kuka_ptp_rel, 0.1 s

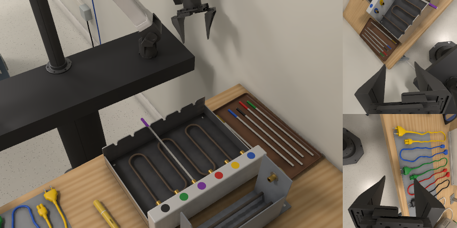R joints -38 -1 139 29 59 66, 334 -358 61, 47 29 -83, 88 -24 41, 75. L joints -59 -34 129 72 61 82, 246 376 192, 52 -9 -85, -59 -76 -28, 75. Camera 1045 -166 926, -58 33 -75, 51 86 -2

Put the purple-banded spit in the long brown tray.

L: PTP_REL {A1 7.40, A2 -0.43, A3 0.60, A4 -2.58, A5 2.06, A6 1.79}
